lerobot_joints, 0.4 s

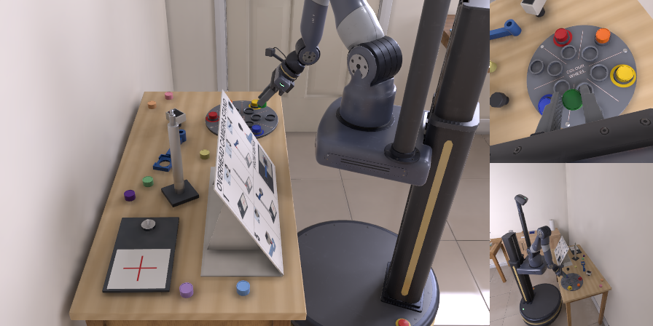R joints 33 46 126 123 33 12, 406 -105 93, 59 16 -79, 24 -97 -2, 28. Torso joints 518. Base. Camera -48 1255 898, 28 -75 -60, -94 -35 0
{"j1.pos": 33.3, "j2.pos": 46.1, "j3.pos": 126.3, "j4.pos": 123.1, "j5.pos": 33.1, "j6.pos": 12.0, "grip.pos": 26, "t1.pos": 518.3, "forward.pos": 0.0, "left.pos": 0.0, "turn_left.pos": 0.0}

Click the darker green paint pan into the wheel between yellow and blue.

{"j1.pos": 41.5, "j2.pos": 53.6, "j3.pos": 131.2, "j4.pos": 139.3, "j5.pos": 41.1, "j6.pos": -5.0, "grip.pos": 0, "t1.pos": 518.4, "forward.pos": -0.1, "left.pos": 0.0, "turn_left.pos": 0.0}
